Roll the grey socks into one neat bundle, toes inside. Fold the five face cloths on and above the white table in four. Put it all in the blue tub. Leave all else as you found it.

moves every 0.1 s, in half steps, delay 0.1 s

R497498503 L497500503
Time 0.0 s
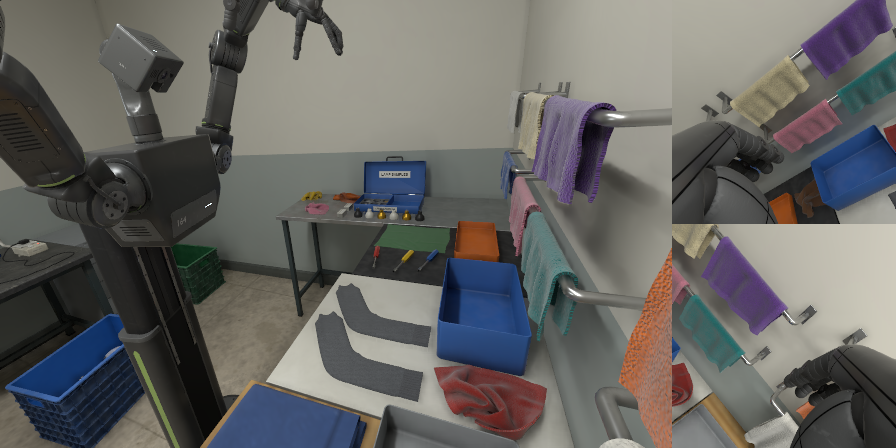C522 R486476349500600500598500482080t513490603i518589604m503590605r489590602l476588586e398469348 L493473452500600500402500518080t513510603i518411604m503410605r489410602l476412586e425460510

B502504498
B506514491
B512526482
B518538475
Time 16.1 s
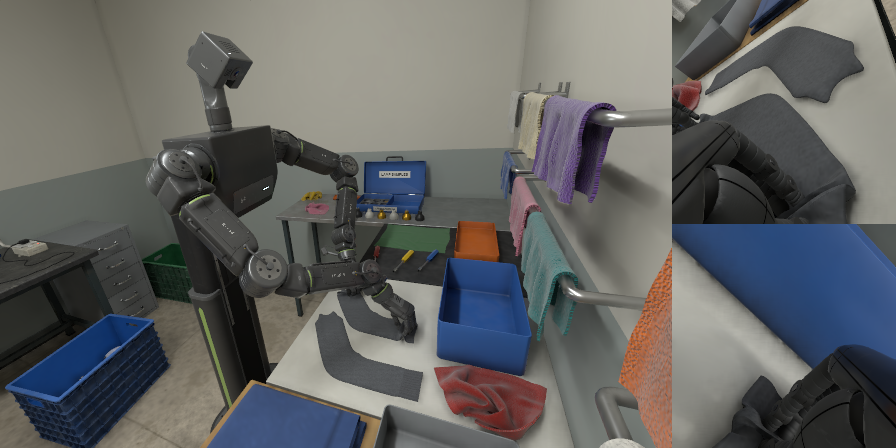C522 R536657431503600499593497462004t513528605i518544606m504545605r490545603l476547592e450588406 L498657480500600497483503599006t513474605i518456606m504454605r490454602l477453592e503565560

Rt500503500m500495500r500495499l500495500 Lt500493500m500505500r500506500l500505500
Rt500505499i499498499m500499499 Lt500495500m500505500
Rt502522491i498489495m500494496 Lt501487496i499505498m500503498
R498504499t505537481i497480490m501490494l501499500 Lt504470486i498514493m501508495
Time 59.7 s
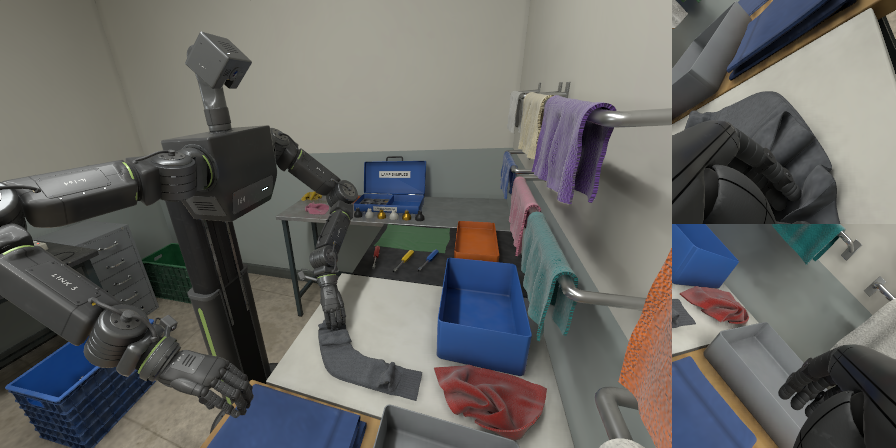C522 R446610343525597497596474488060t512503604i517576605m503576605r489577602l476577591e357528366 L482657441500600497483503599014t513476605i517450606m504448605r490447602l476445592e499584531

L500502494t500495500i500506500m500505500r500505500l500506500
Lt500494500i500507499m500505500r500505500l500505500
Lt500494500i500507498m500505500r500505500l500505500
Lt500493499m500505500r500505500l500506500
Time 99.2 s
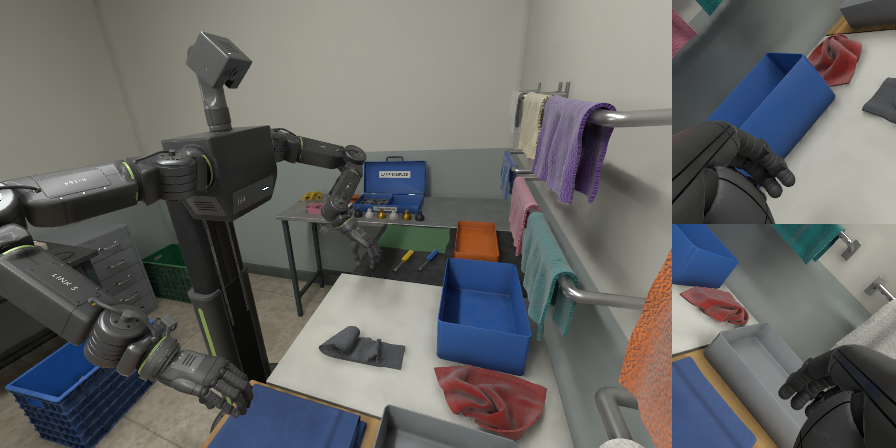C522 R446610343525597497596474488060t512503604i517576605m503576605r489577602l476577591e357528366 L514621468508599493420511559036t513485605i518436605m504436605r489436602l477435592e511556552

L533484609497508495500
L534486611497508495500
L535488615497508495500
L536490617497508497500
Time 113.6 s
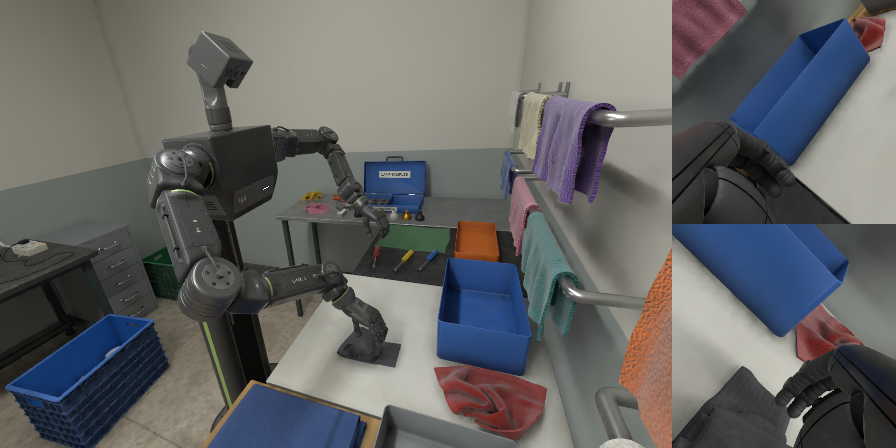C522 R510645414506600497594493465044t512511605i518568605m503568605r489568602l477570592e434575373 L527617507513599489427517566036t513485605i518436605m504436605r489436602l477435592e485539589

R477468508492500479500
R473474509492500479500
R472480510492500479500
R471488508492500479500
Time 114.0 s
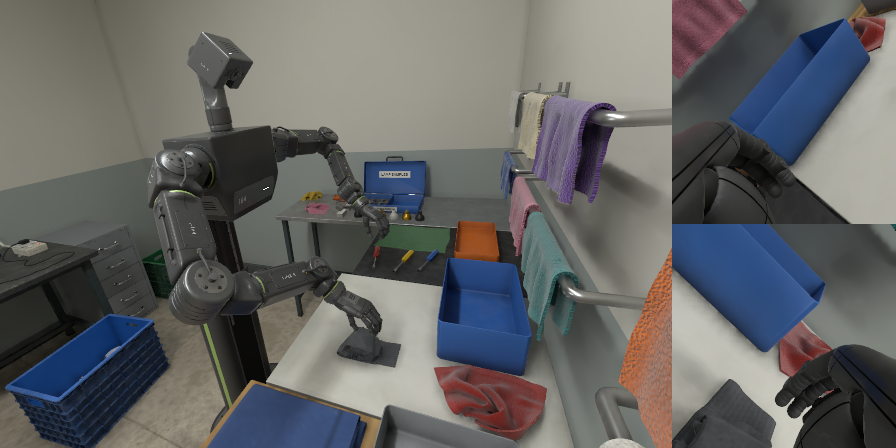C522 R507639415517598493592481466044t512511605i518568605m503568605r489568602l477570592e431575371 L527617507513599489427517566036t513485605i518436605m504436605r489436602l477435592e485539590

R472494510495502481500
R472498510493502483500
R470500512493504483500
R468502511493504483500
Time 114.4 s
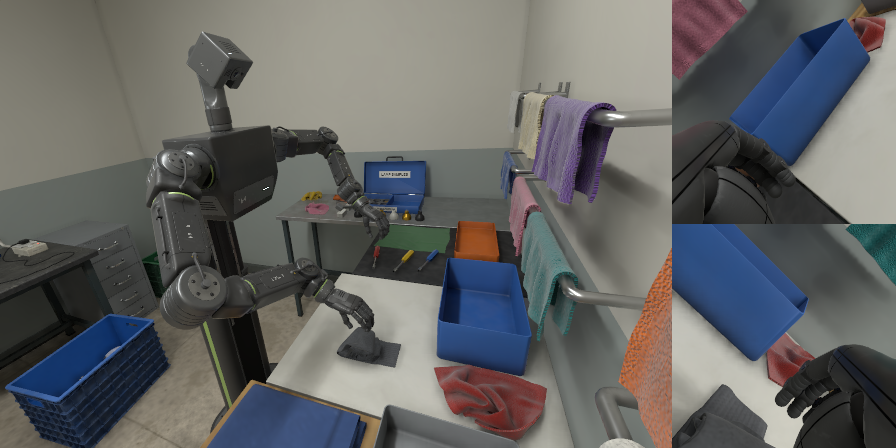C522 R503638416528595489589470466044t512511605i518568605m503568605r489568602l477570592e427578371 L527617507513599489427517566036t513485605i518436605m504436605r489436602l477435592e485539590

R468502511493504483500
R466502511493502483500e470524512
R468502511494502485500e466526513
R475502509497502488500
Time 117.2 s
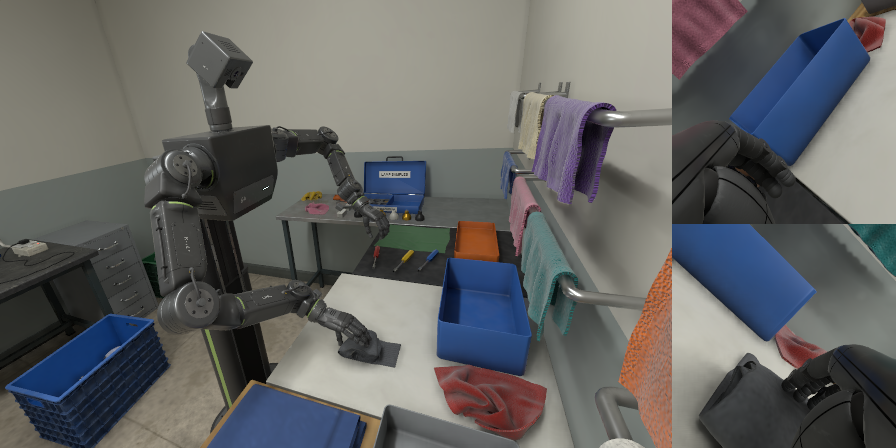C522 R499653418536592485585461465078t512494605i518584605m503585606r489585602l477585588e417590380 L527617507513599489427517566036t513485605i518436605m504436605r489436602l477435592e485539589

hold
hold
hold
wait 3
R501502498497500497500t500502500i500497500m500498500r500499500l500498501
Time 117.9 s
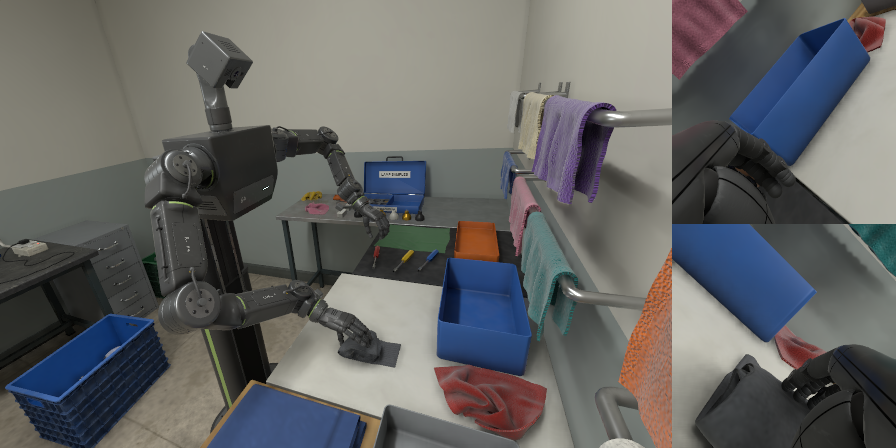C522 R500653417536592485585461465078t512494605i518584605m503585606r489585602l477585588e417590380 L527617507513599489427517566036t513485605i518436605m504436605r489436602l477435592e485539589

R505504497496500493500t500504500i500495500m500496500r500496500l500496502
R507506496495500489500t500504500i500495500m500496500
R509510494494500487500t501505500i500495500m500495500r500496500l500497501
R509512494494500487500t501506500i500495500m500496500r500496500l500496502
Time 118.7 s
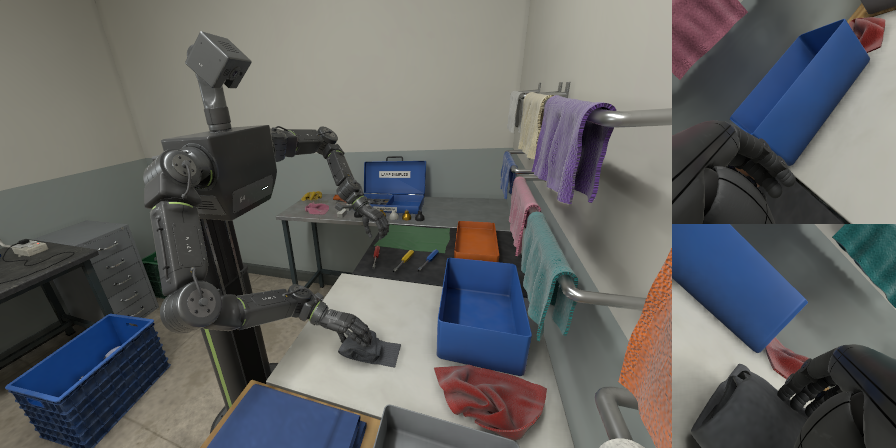C522 R502653417545588482581452467059t512503604i518573605m503575605r489577602l477576591e418591382 L527617508513599489427517566036t513485605i518436605m504436605r489436602l477435592e485539589

R509518494493500483500i500495500m500495500r500496500l500495500
R507516494493500483500t500503500i500495500m500495500r500495500l500495500
R503514495494500485500t500502500i500495500m500495500r500495500
R501512496495500489500t500502500i500495500m500495500r500495500l500496500
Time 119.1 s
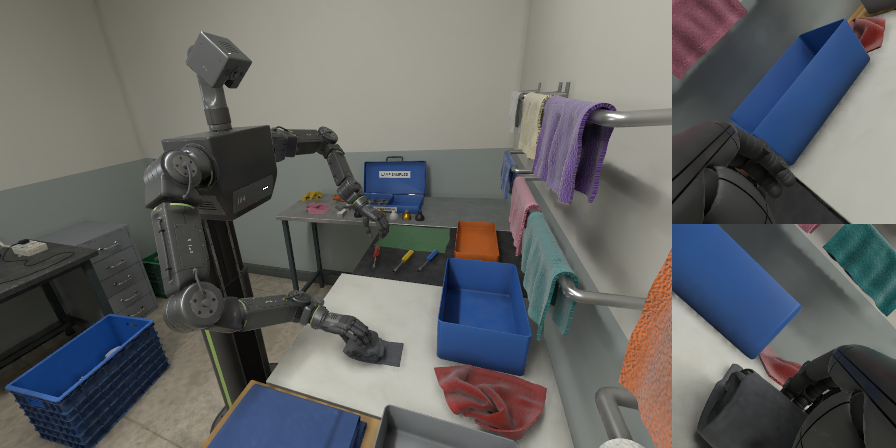C522 R503654416551583479577445468040t513515604i517567605m503569606r489571602l477569592e417593384 L527617508513599489427517566036t513485605i518436605m504436605r489436602l477435592e485539589

Rt500502501i500495500m500495500r500495500l500496500
Rt500501501i500495500m500494500r500495500l500496500
R499504498t500501501i500495500m500494500r500495500l500496500
Rt499501501i500495500m500494500r500495500l500495500
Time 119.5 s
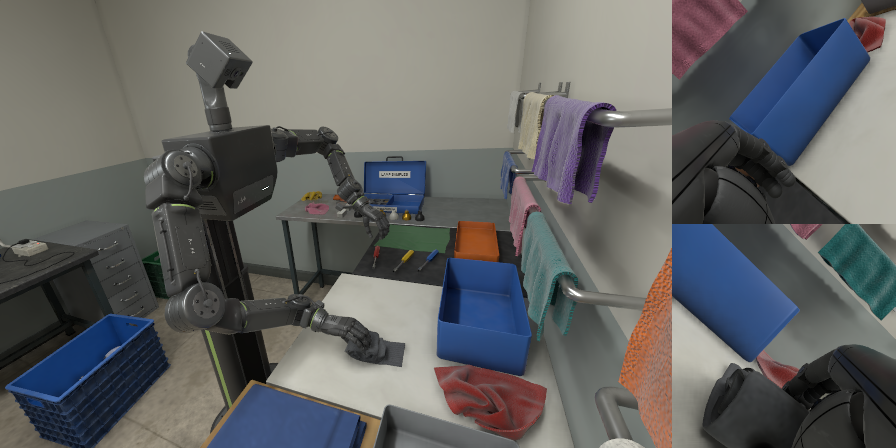C522 R504655416554581478575442469028t513521604i517562605m503563606r489565602l477565592e417594385 L527617508513599489427517566036t513485605i518436605m504436605r489436602l477435592e485539589

Rt499502501i500495500m500494500r500495500
Rt500503500i500494500m500494499r500494500l500495500
Rt500504500i500494500m500494500r500494500l500495500
Rt500505499i500493499m500494499r500494500l500495500
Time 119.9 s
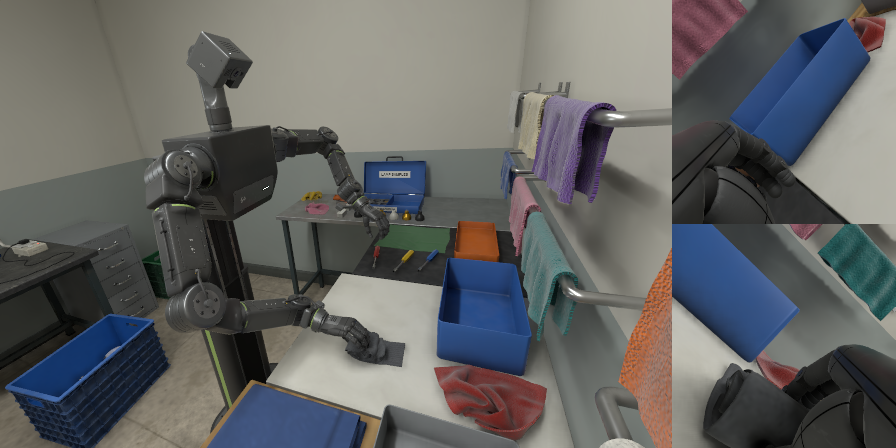C522 R504655416554581478575441469021t513524605i518557606m503557606r489559602l477559592e417594386 L527617508513599489427517566036t513485605i518436605m504436605r489436602l477435592e485539589

Ri500492499m500494499r500494500l500494500
Rt500506499i500492499m500493499r500494500l500494500
Rt500500499m500493499r500494499l500494500
Ri500498499m500493499r500493499l501494500
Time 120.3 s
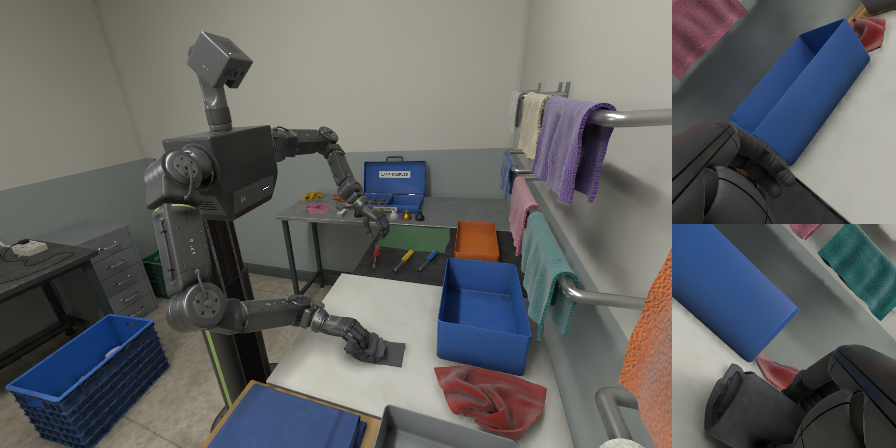C522 R504655416554581478575441469016t512525605i518553606m503553606r489553603l476552592e417594386 L527617507513599489427517566036t513485605i518436605m504436605r489436602l477435592e485539589

Rt500501500m500493499r500494499l501494500
Rt501500500m500493499r500494500l500494500
Rt500502500i500497500m500497499l500499500
Rt501509498i500493499m501496498l500500499
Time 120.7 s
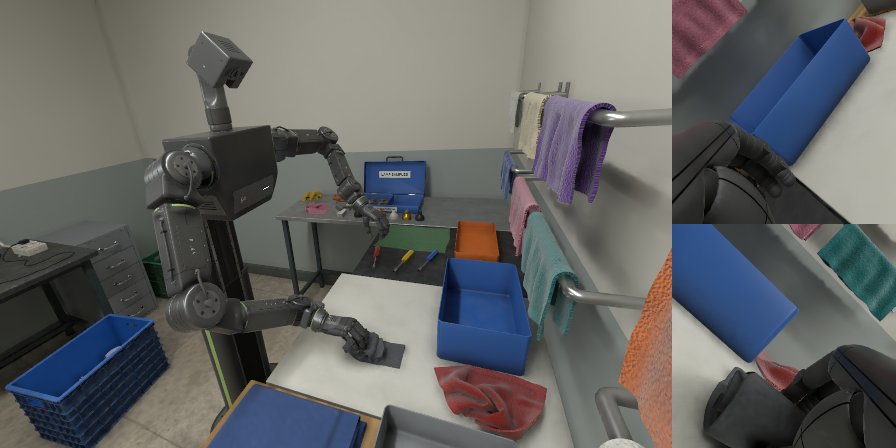C522 R504655416554581478575441469016t512523605i518553606m503550607r489547603l477545592e417594386 L527617508513599489427517566036t513485605i518436605m504436605r489436602l477435592e485539589

R496502499501500502500t501515496i499490497m501494497r501497499l500501500
R492500502502500506500t501517495i499489497m501493497r501496499
R488494503505500511500m500493497l500499500
R483490505509500516500
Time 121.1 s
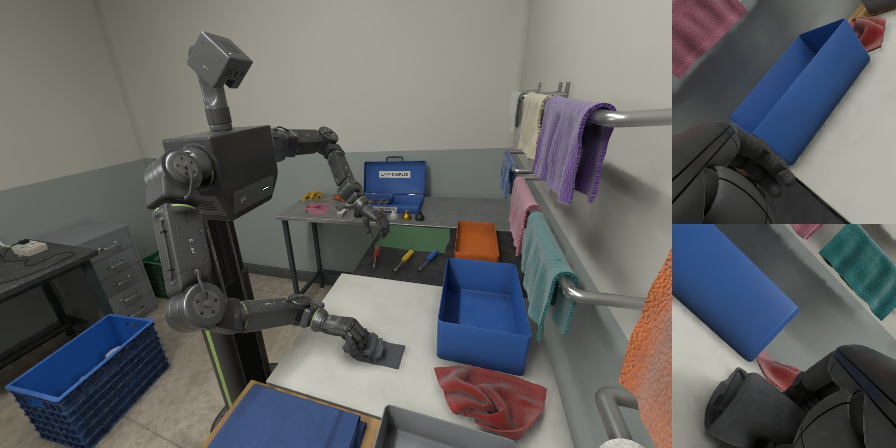C522 R503655416553582478576443469012t513525604i517551606m504550606r489547603l476546592e417594386 L527617507513599489427517566036t513485605i518436605m504436605r489436602l477435592e485539589

R479486506510500522500t501515495e498484478
R479484508511500526500t501516495m500493497r500496499e501482475
R481482507512500528500l500499500
R485480506512500530500i500490496
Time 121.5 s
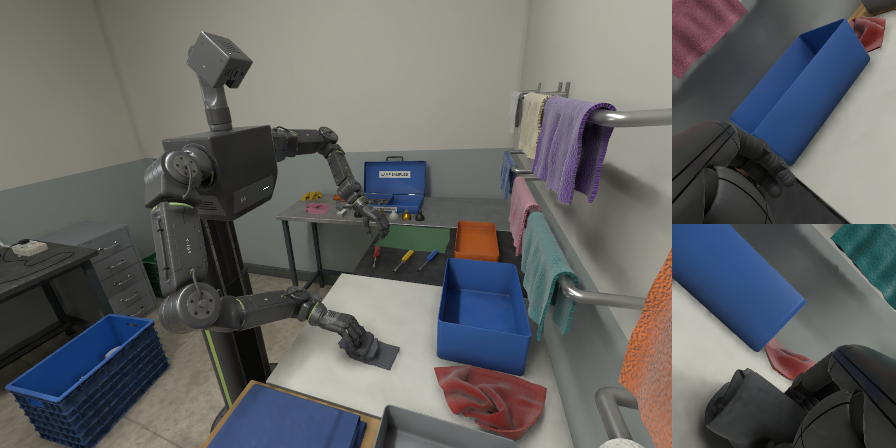C522 R500653417543589482582454466011t513525604i517550606m503548606r489545603l477544592e417591382 L527617507513599489427517566036t513485605i518436605m504436605r489436602l477435592e485539589

R490478503513500532500
R496478501513500532500
R502478499513500532500i499491497
R508478498513498532500
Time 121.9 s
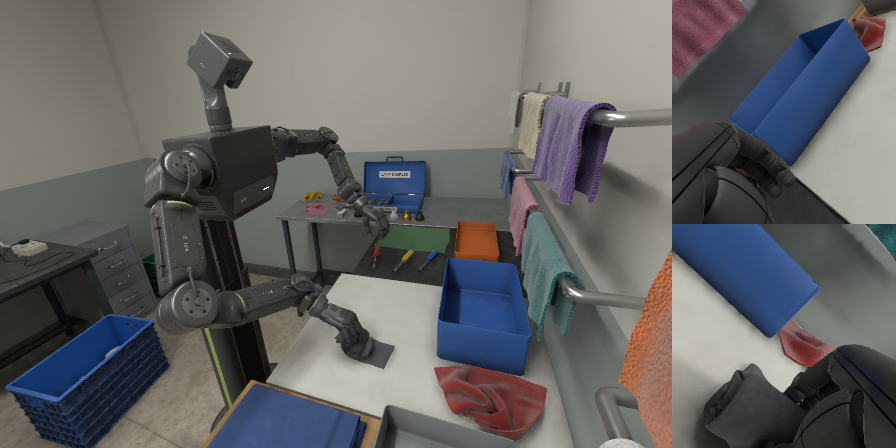C522 R499650418527596489588471464011t513525604i518549605m503548605r489544603l476544592e418588379 L527617507513599489427517566036t513485605i518436605m504436605r489436602l477435592e485539589

R512478497513498532500
R515478494515498531500e537470484
R519478493515500531500
R520478490513500532500
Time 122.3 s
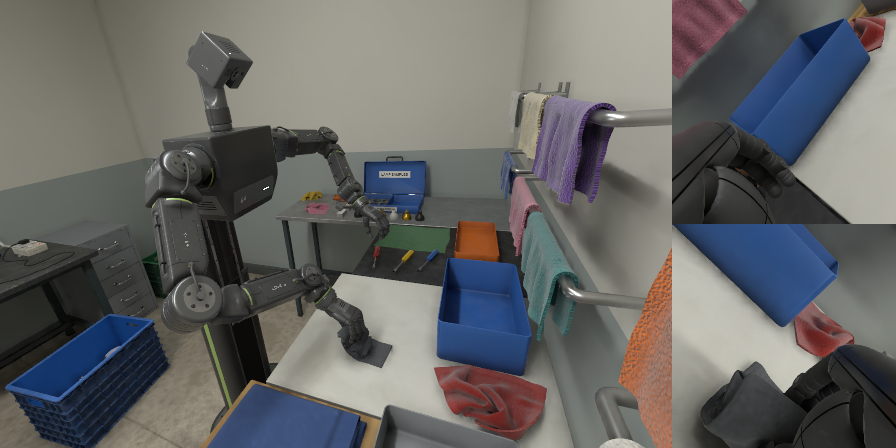C522 R500647417510599496592490463011t513525604i517549605m503547605r489544603l476544592e422585376 L527617507513599489427517566036t513485605i518436605m504436605r489436602l477435592e485539589

R522480490513498532500
R522484490513498532500t502517495
R523488492513498532500
R523494492513500532500i500491497m501495498r500497499
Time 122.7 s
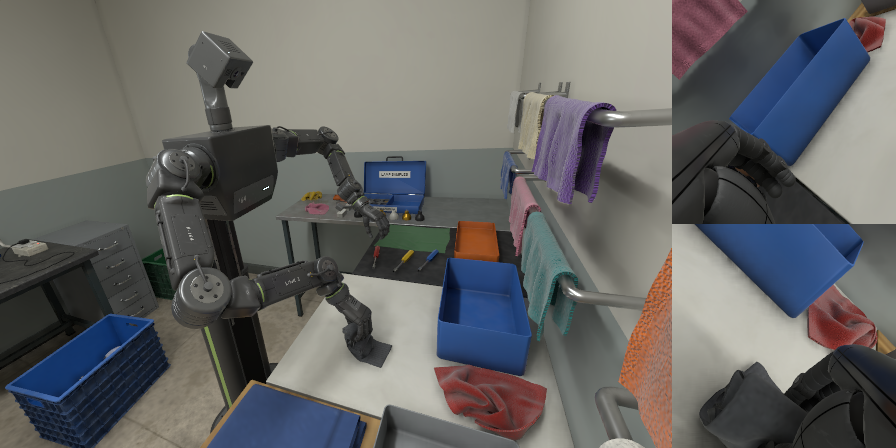C522 R503644416492600503593509463010t513525604i517549605m503547605r489544603l476544592e428580375 L527617507513599489427517566036t513485605i518436605m504436605r489436602l477435592e485539589

R525496491513500532500l500499500
R526498489513498532500m501494498
R530500488513498532500
R532502487513498532500
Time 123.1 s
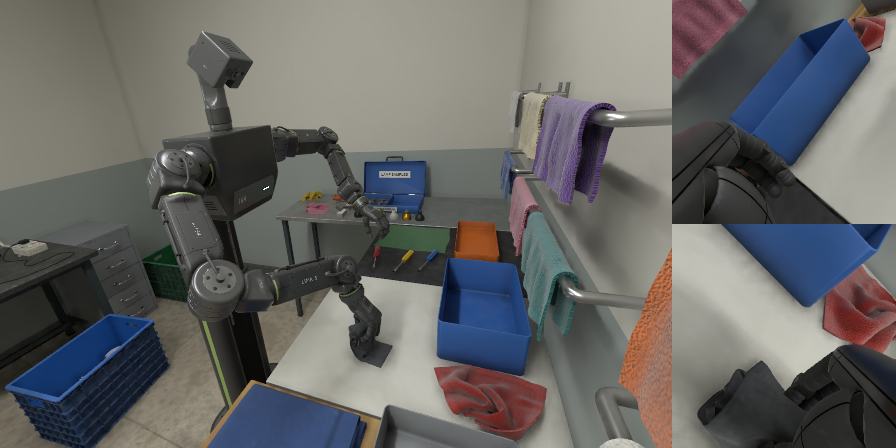C522 R507644415474596509590528465010t513525605i518549605m504546605r489543603l476543592e435578376 L527617507513599489427517566036t513485605i518436605m504436605r489436602l477435592e485539589

R532504487512500530500t501518495i499491497
R530506488512500530500e558482530
R530506488512500530500t501518494e563476533
R528506488512498530500t501519494i500490497m500494498r501497499l501499500e566470536
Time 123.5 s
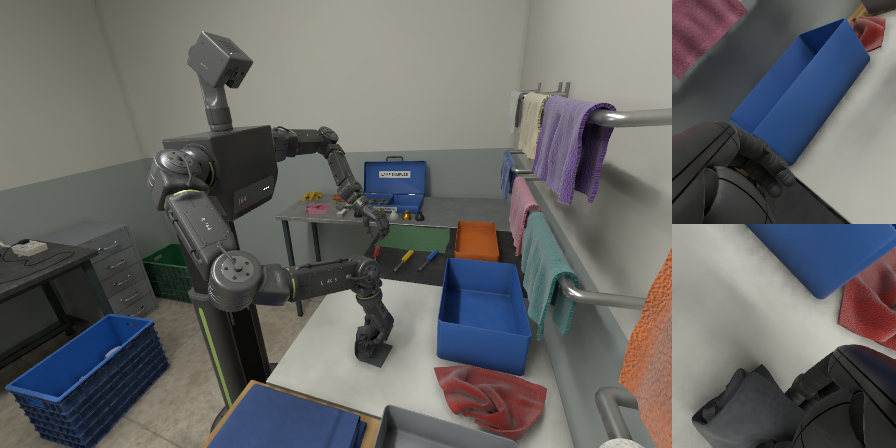C522 R512645413457589516583545468010t513525605i517548605m504546605r489542603l476543592e443576380 L527617507513599489427517566036t513485605i518436605m504436605r489436602l477435592e485539589

R525508487512498528500e565470541
R524512487511500526500e563476549
R524516487509500525500l500499500
R520518490508500523500
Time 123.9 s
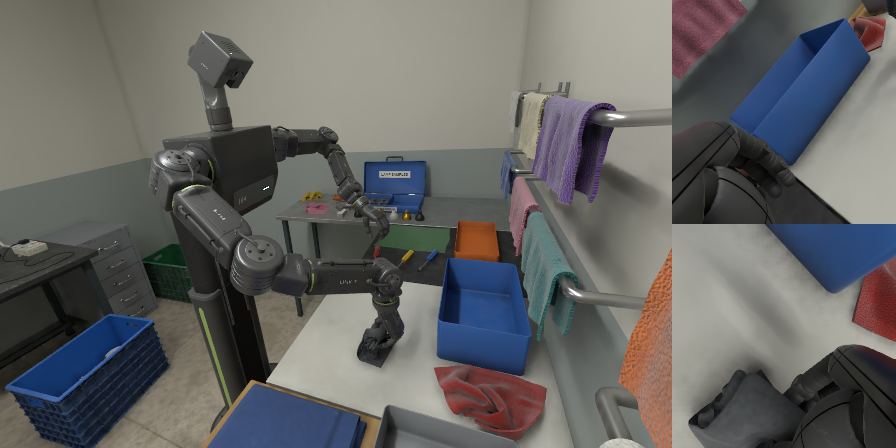C522 R516647411443580521575560472009t513525605i518548606m503545606r489542603l477542592e454571386 L527617507513599489427517566036t513485605i518436605m504436605r489436602l477435592e485539590

R516516491507500519500
R509514495506500515500
R505512497503500512500i499490497
hold
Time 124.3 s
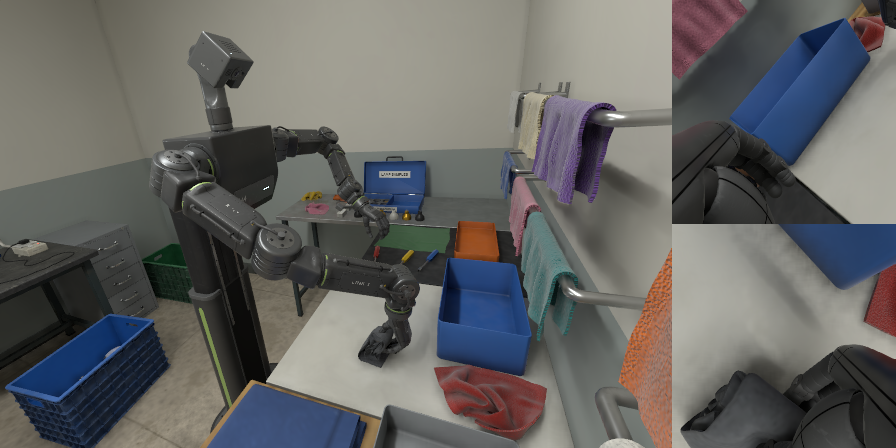C522 R519649410435572524568569475009t513525605i518548606m503545606r489542603l477541592e462570397 L527617508513599489427517566036t513485605i518436605m504436605r489436602l477435592e485539590

Ri499490496m500494497
Rt501520494r500497500l500499500
Ri499490496
Rm501494498
R496498499
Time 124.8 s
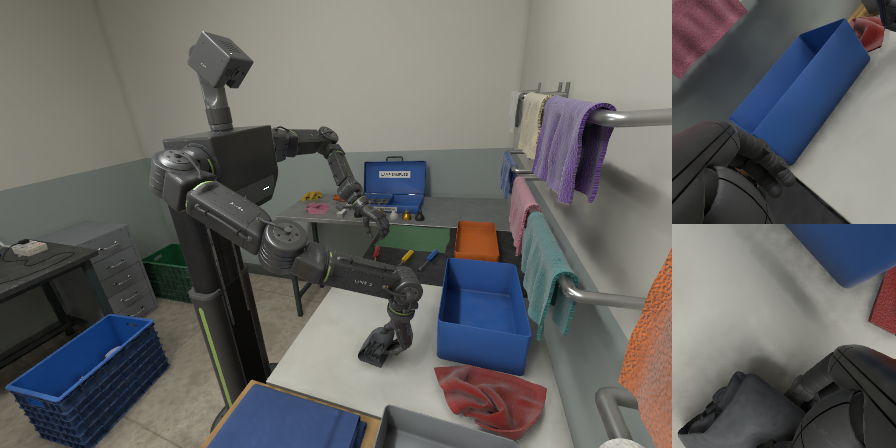C522 R519650410434571524566571475009t513524605i517547606m503545605r489541603l477540592e464570402 L527617507513599489427517566036t513485605i518436605m504436605r489436602l477435592e485539590

hold
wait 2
R498498499497500488500t501517495i500493498m500497498r500501500l499503501
R499498498492500477500t500503498i500506500m499509500r500509500l497513502
R499498498489500468500t499489499i500518500m500517500r498526500l499527501
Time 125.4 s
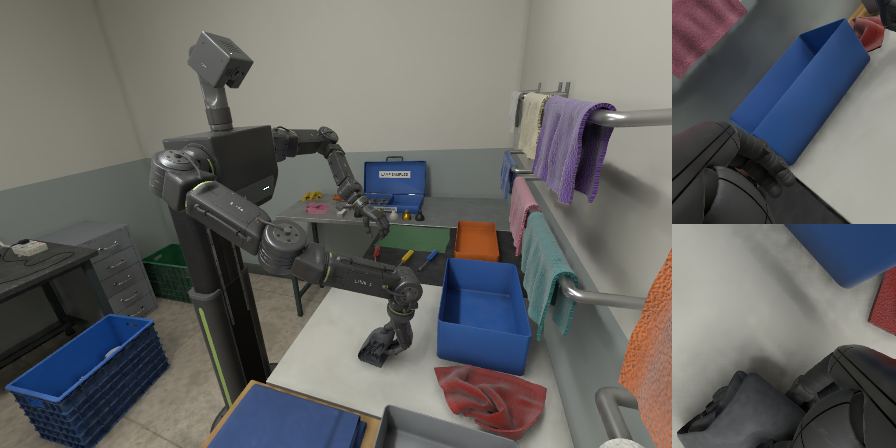C522 R519650410435572524567570475009t513524605i517548606m504545606r489541603l477541592e464570401 L527617508513599489427517566036t513485605i518436605m504436605r489436602l477435592e485539590

R500498500488500464500t499484499i500519499m500519499r500523499l501527499
R501496502488500464500t499483499i500518498m500516499r501517499l503519498
R501496502488500464500t500491499i500508499m500510499r502509498l502508498
R502496501489500466500t500497500m500505500l501503499
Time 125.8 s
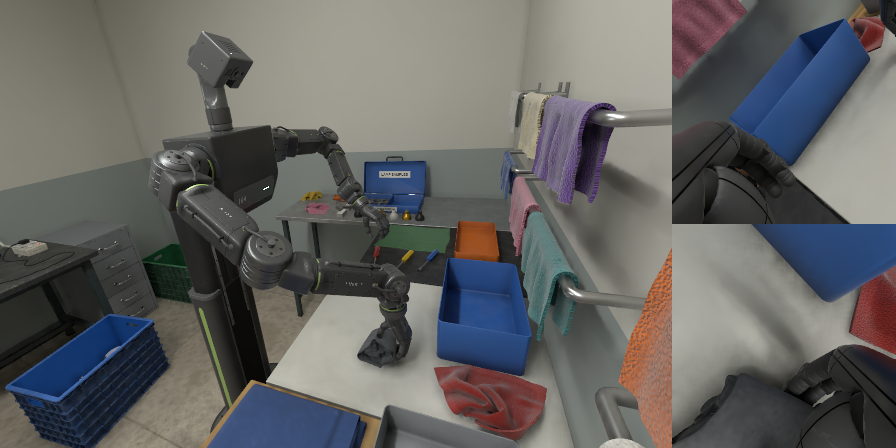C522 R520650410449584518579554471042t512511604i518567605m503565605r488565603l476569592e456572390 L527617507513599489427517566036t513485605i518436605m504436605r489436602l477435592e485539590

R504498499490500470500e475498469
R507500496490500472500r500501500
R509500495491500473500t500501500i500499500
R509498495491500473500
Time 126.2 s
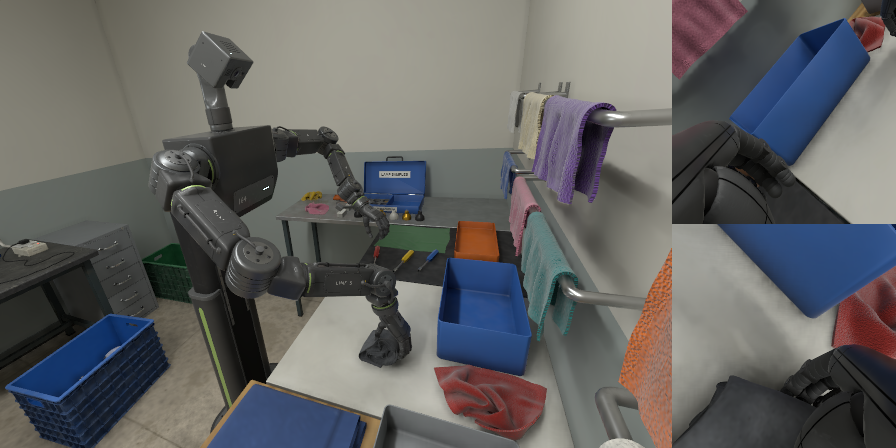C522 R522650410465593512587537468049t512508604i517570605m503570605r489570602l477572591e452572385 L527617508513599489427517566036t513485605i518436605m504436605r489436602l477435592e485539590

R507498496491500473500
R505498497491500473500
R501498498493500473500
R499492498494500477500
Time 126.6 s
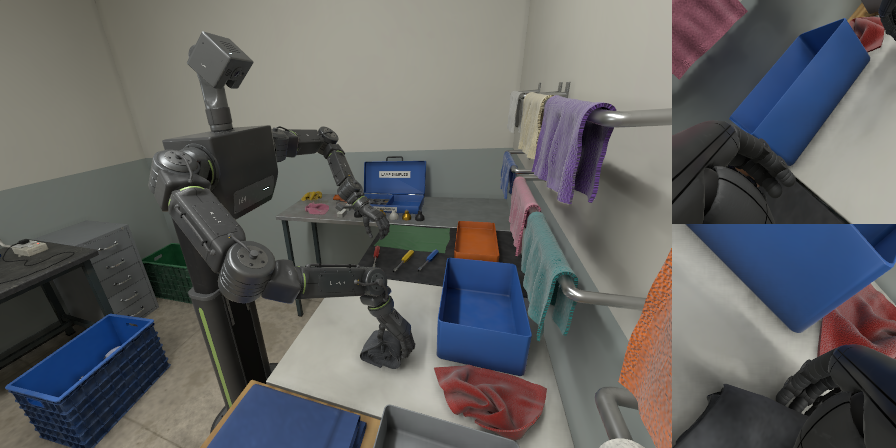C522 R524650409479597507591523466048t512509604i517569605m503570605r489570602l477572591e449573382 L527617507513599489427517566036t513485605i518436605m504436605r489436602l477435592e485539590

R498486499495500481500
R496476499494500485500
R496466499494500487500
R496458501495500489500
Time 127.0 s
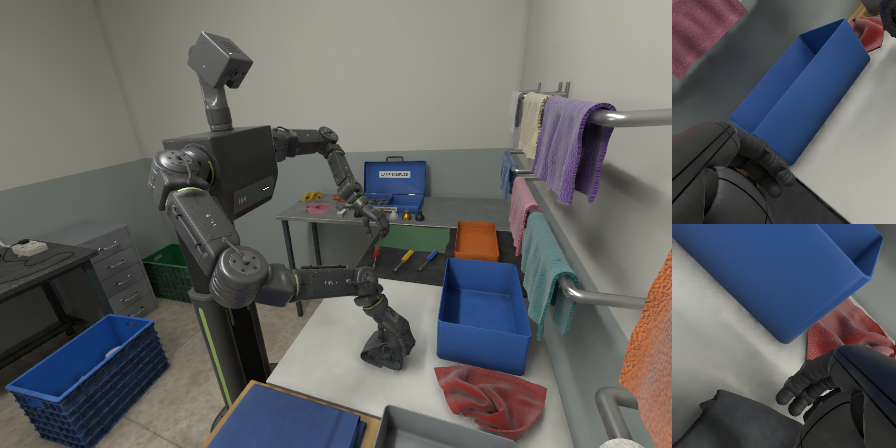C522 R525649409490599504593511465048t512509604i517569605m503570605r489570602l477572591e446574380 L527617507513599489427517566036t513485605i518436605m504436605r489436602l477435592e485539590

R496454499497500488500
R494456500497502488500
R489458499497502490500e490484480
R483458498495502491500
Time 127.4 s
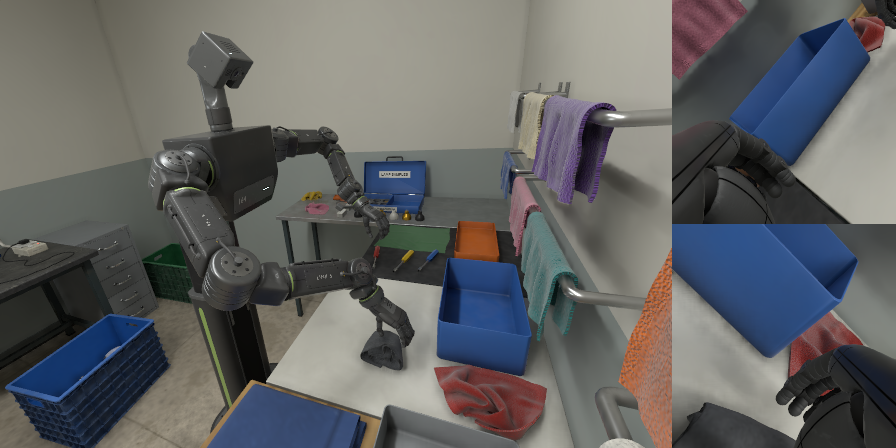C522 R524642409496600501594504465048t512509604i517569605m503570605r489570602l477572591e443572377 L527617507513599489427517566036t513485605i518436605m504436605r489436602l477435592e485539590

R475458499496502493500
R468458496497504490500
R462458496498504492500
R455456495497504490500
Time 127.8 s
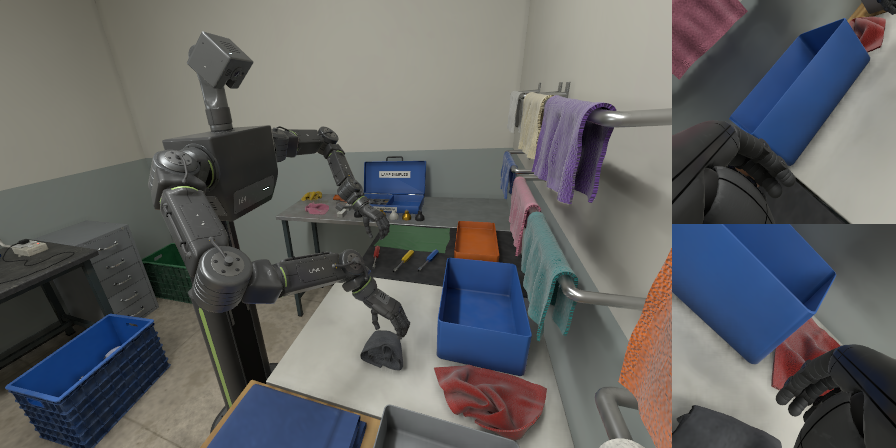C522 R522635408501600499593498464048t512509604i517569605m503570605r489570602l477572591e440570373 L527617507513599489427517566036t513485605i518436605m504436605r489436602l477435592e485539590

R453458496496502493500
R464470497498502494500
hold
hold
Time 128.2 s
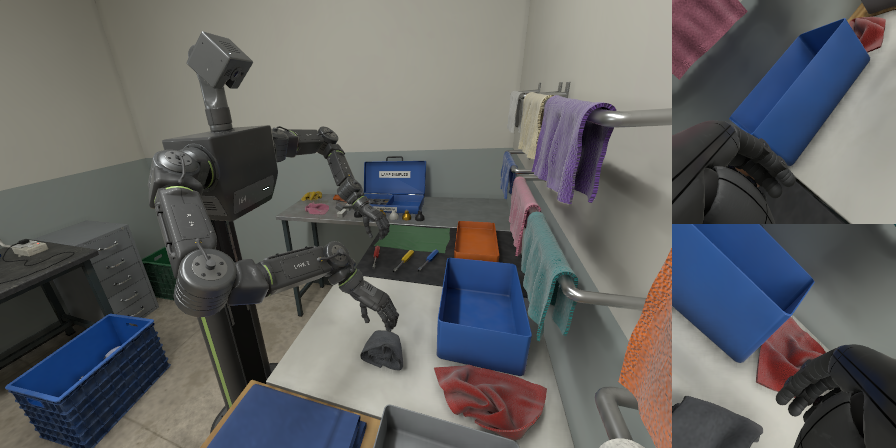C522 R515629408506600497592493462048t512509604i517569605m503570605r489570602l477572591e435568369 L527617507513599489427517566036t513485605i518436605m504436605r489436602l477435592e485539590

hold
hold
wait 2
Rt500495501i500507500m500503500r500501500
Rt500482499i500521496m500514498r500508500l500503500
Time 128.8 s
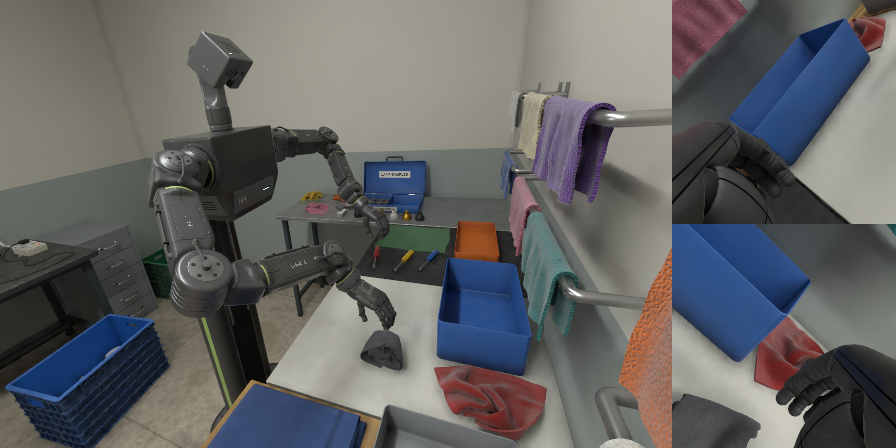C522 R514628408506600498592493462048t512509604i517570605m503570605r489570602l477572591e434568368 L527617507513599489427517566036t513485605i518436605m504436605r489436602l477435592e485539590

Rt499470493i500531490m500528493r500521496l499511497
Rt499468486i500530487m500534487r500532490l499520491
Rt499477487i500522488m500525490r500530487l498526482
R498498501t501488491m500515492r500520490l499520484
